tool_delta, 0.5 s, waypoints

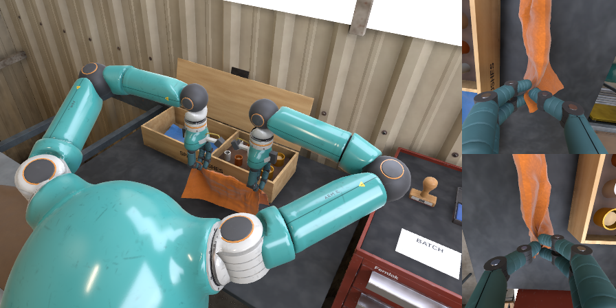R 87 649 680, -1 100 0, 47 1 89, 0, tips 0 -6 143, 12 7 145, -12 7 146. L -82 649 753, 1 100 0, -45 0 -89, 0, tips 0 -6 141, 12 -18 145, -12 -20 145. Base. Camera 789, 1 62 78, 100 -2 0

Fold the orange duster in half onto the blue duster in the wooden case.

R599499498500500509500t500508497i500493497m500492497 L400485497500500510500t500495497i500506499m500503499 B500500500
